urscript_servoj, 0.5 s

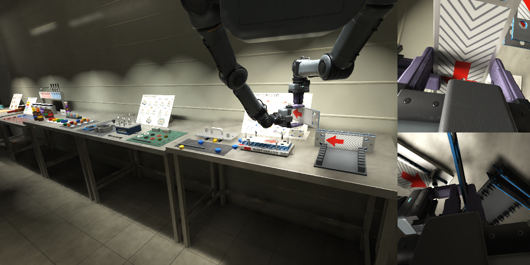R joints 35 -8 -13 57 11 -93 -25, 611 -109 235, 0 0 -100, 48 -88 0, 14. L joints 35 -6 -52 20 -16 47 -79, 571 -122 192, 49 -87 1, 1 -1 -100, 89. Torso joints 715. Base. Camera -701 33 505, 90 31 -30, 30 -95 -8
servoj([0.6186, -0.1470, -0.2247, 0.9974, 0.2000, -1.6294, -0.4324]) # right
rq_move(216) # right
servoj([0.6026, -0.1103, -0.9027, 0.3531, -0.2873, 0.8154, -1.3774]) # left
rq_move(13) # left
set_torso([0.715])
set_base([0.000, 0.000, 0.0000])

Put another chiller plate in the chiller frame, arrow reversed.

servoj([0.6094, -0.1269, -0.2239, 1.0834, 0.1771, -1.7087, -0.4657]) # right
servoj([0.4504, -0.0081, -0.6832, 0.6833, -0.4370, 0.4861, -1.5315]) # left
rq_move(35) # left
set_base([0.000, 0.000, 0.0001])
